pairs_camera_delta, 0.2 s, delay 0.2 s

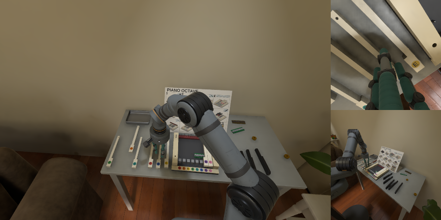R -28 243 867, -1 75 67, 100 5 -5, 33. Base. Camera 800, 0 -75 -67

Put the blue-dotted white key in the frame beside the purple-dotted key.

position x=+0 y=+8 z=+7
